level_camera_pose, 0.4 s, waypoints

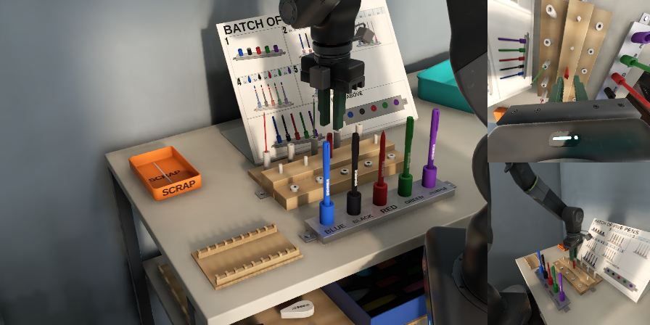R 134 434 959, -1 100 0, 69 1 -72, 20. Camera 550, -3 47 88, 100 7 0
R533609490499600500569501428020

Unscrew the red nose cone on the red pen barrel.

R541597474500600500512500401020
